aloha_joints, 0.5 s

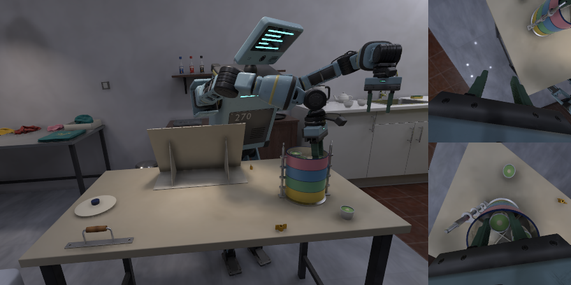R joints 129 2 -117 65 -67 68 24, 593 13 987, 12 7 -99, 53 -85 0, 39. L joints 149 46 -119 83 117 -84 -22, 557 319 1127, 9 -11 -99, -80 -60 0, 50. Torso joints 441. Base. Camera 1195 -558 1287, -92 28 -29, 31 95 -5
[2.597, 0.810, -2.079, 1.452, 2.040, -1.469, -0.386, 0.46, 2.255, 0.027, -2.036, 1.130, -1.163, 1.181, 0.427, 0.36, 0.441, 0.000, 0.000, 0.000]

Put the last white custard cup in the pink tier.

[2.598, 0.811, -2.079, 1.453, 2.040, -1.469, -0.385, 0.46, 2.270, 0.030, -2.026, 1.129, -1.155, 1.198, 0.423, 0.46, 0.441, 0.000, 0.000, 0.000]
